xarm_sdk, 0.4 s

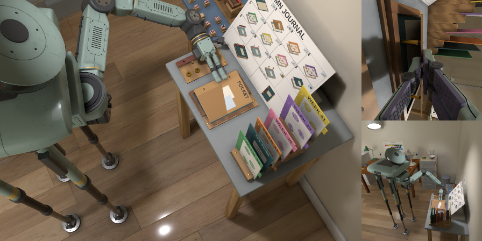R 680 110 824, 25 -94 -25, 6 -24 97, 2. Base. Camera 425 -567 2198, 5 37 -93, 98 -22 -3
arm.set_servo_cartesian([680.2, 110.0, 824.0, 104.2, -0.2, 14.8])
arm.set_gripper_position(15)
base.move(0.0, 0.0, 0.0)

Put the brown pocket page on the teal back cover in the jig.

arm.set_servo_cartesian([680.2, 109.9, 824.3, 104.2, -0.2, 14.9])
arm.set_gripper_position(178)
base.move(0.1, 0.0, 0.0)
